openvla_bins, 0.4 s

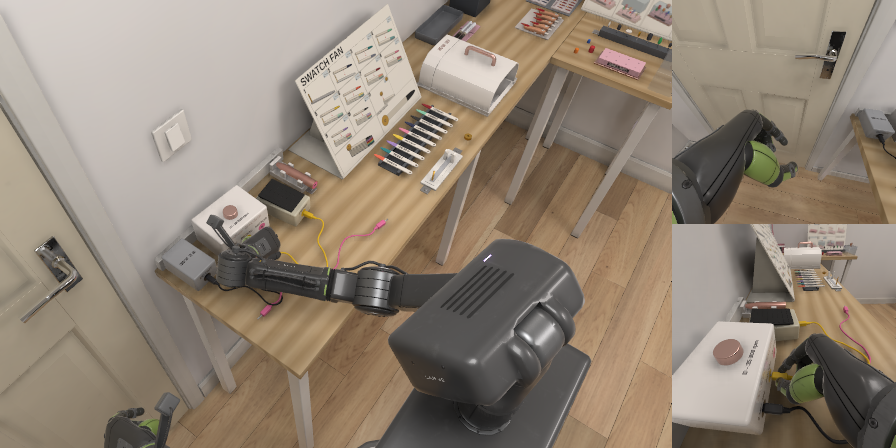R -201 44 1318, -37 9 93, 80 -48 36, 0, tips 13 39 123, 16 59 126, 7 45 63, -10 43 56, -22 41 51. L -313 323 923, 7 0 100, 99 11 -7, 17, tips 15 -24 124, 15 -69 126, 6 -44 74, -10 -40 66, -21 -39 59. Base. Camera 1119, 1 -60 -80

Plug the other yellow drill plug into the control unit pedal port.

125 129 127 128 131 132 0 129 128 128 128 128 128 128 128 128 128 128 128 128 128 128 128 128 128 128 128 128 45 128 128 128 128 128 128 128 128 128 128 128 128 128 128 128 128 128 128
